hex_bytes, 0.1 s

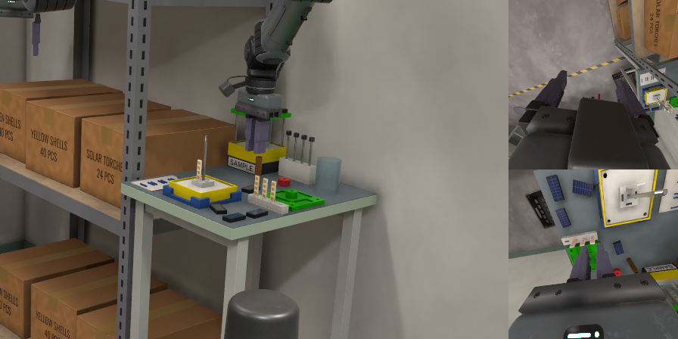R 36 428 1827, 0 100 0, -70 0 72, 16. L -532 267 1931, 0 100 0, 97 0 24, 94. Base. Camera 1339, 2 25 97, 100 -8 0

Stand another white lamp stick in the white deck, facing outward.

7FD7F6884800800800D4B800800800800800800000800800800
